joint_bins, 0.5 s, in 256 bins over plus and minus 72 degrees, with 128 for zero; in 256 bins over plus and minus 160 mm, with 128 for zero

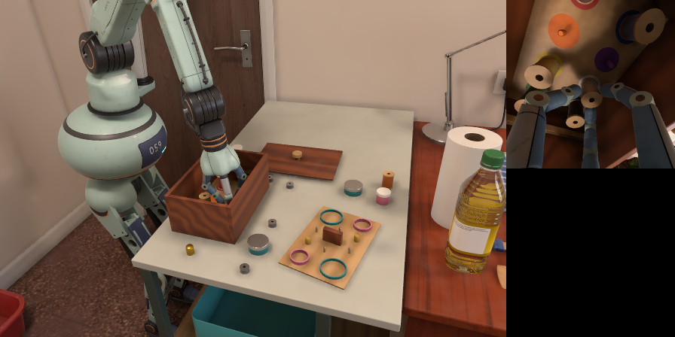R joints 27 38 113 20 19 -47, 426 -209 852, 13 0 -99, 99 3 13, 32, tips 0 -24 146, 21 12 147, -22 12 147. Torso joints 303. Base. Camera 794 -931 1426, -33 79 -52, 94 34 -7

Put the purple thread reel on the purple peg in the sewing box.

122 106 138 118 143 128 82 128 124 128 131 130 128 124 130 128 128 128 128 128
